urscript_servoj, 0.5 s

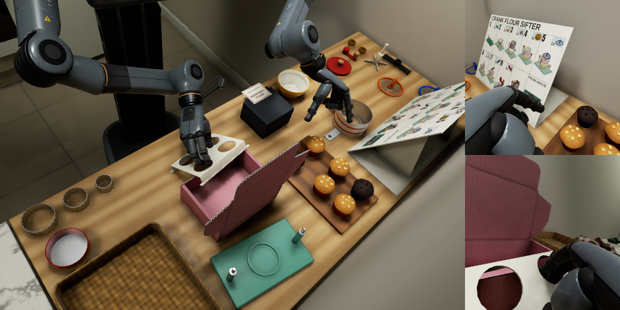R joints 65 26 -105 102 2 -97 157, 536 39 58, 56 18 -81, 72 -59 37, 49, tips 17 15 124, 27 80 125, 6 80 124, -13 41 61. L joints 20 74 -37 120 23 -78 141, 598 358 165, 54 -20 -82, -26 -96 7, 71, tips 17 13 122, 29 -105 124, 6 -43 75, -13 -40 67. Torso joints 727. Base. Camera 987 -207 819, -46 33 -82, 42 90 13
servoj([1.1364, 0.4451, -1.8388, 1.7803, 0.0271, -1.6972, 2.7427]) # right
rq_move(126) # right
set_thumb([0.017, 0.015, 0.124]) # right
set_index([0.027, 0.080, 0.125]) # right
set_middle([0.006, 0.080, 0.124]) # right
set_ring([-0.013, 0.041, 0.061]) # right
servoj([0.3562, 1.2862, -0.6478, 2.0859, 0.3983, -1.3586, 2.4581]) # left
rq_move(67) # left
set_thumb([0.017, 0.013, 0.122]) # left
set_index([0.029, -0.105, 0.124]) # left
set_middle([0.006, -0.043, 0.075]) # left
set_ring([-0.013, -0.040, 0.067]) # left
set_torso([0.727])
set_base([0.000, 0.000, 0.0000])

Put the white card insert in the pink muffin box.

servoj([1.1380, 0.4466, -1.8350, 1.7824, 0.0323, -1.6956, 2.7379]) # right
rq_move(171) # right
set_thumb([0.017, 0.020, 0.124]) # right
set_index([0.027, 0.077, 0.125]) # right
set_middle([0.006, 0.077, 0.124]) # right
set_index([0.029, -0.105, 0.123]) # left
set_ring([-0.013, -0.041, 0.066]) # left
